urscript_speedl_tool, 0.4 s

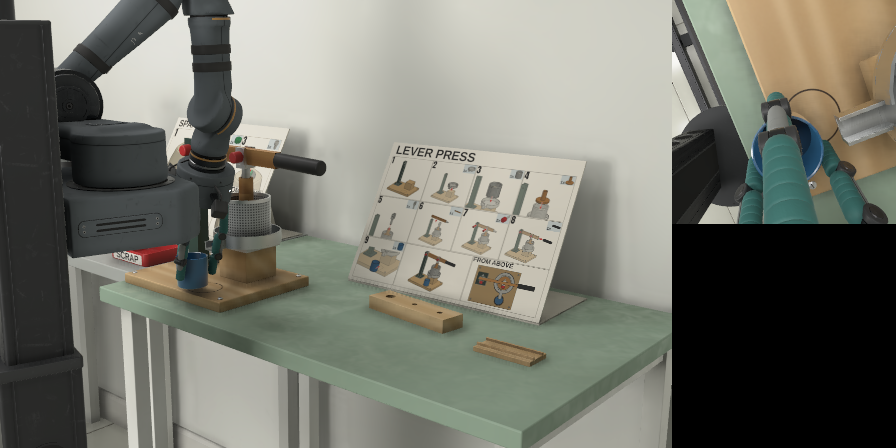R -264 411 1507, -20 95 22, 36 -14 92, 60. Base. Camera 484, 0 22 98, 100 0 0

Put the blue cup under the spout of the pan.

speedl(in_tool([-0.018, 0.055, 0.018, 0.00, 0.00, 0.00]), a=5)
rq_move(151)
set_base([0.000, 0.000, 0.000])
